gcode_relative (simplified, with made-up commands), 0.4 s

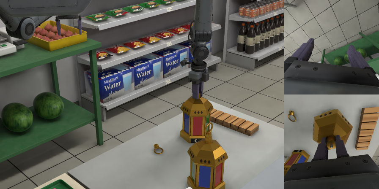R 160 -586 218, 0 0 -100, 76 -65 0, 25. L 534 -2 427, 0 0 -100, 0 100 0, 94. Base. Camera -1435 -239 998, 90 -5 -43, -7 -100 -3

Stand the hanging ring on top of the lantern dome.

T1 G91 G1 X0.0 Y0.0 Z0.0 A0.0 B0.0 C0.0 S55.6
